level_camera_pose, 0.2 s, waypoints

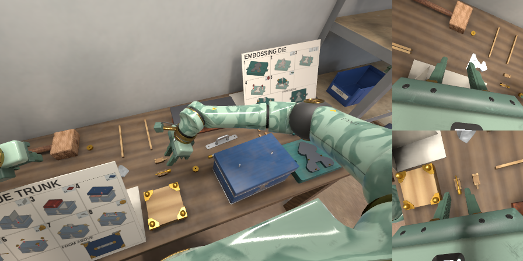R -96 579 334, -45 88 -15, -30 1 95, 31. L -445 430 236, -21 87 44, 90 0 44, 44. Base. Camera 1502, 0 78 62, 100 0 0
R476645333455588485470501595031 L389608309479587544590500544044 B500500500

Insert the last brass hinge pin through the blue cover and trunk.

R476651334455588486470500596031
